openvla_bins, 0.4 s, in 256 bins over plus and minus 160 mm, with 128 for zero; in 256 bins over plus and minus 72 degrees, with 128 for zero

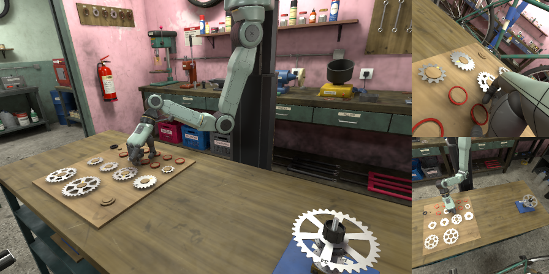R -261 108 952, 4 93 36, -48 33 -81, 31, tips 21 22 131, 22 90 131, 8 52 89, -13 48 80. Base. Camera 450, -5 -93 -37

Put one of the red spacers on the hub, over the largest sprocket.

128 129 128 128 128 128 55 129 132 126 129 124 127 128 128 128 128 128 128 128 128 128
